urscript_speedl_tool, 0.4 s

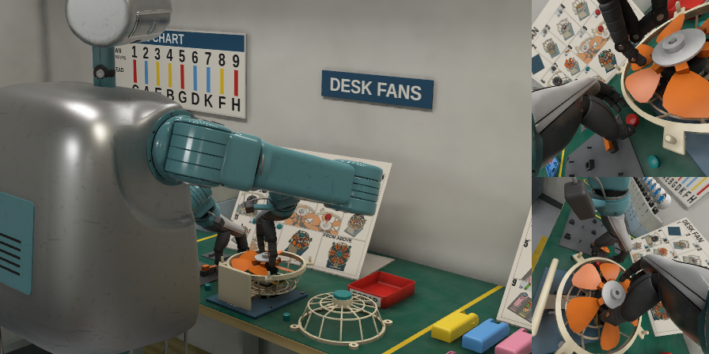R 8 580 1677, 0 100 0, -26 0 96, 46, tips 15 4 124, 16 87 125, 6 44 71. L -79 637 1761, 0 100 0, -66 0 -75, 37, tips 15 -21 124, 24 -73 125, 6 -72 125. Base. Camera 1478, 0 23 97, 100 -1 0

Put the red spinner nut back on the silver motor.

speedl(in_tool([0.001, 0.000, -0.058, 0.00, 0.00, 0.00]), a=5) # right
rq_move(136) # right
set_thumb([-0.001, 0.004, 0.000]) # right
set_index([0.000, 0.000, 0.000]) # right
set_middle([0.000, 0.000, 0.002]) # right
speedl(in_tool([-0.002, 0.000, 0.060, 0.00, 0.00, 0.00]), a=5) # left
rq_move(157) # left
set_thumb([0.000, 0.000, 0.000]) # left
set_index([0.000, 0.000, 0.000]) # left
set_middle([0.000, 0.000, 0.000]) # left
set_base([0.000, 0.000, 0.000])
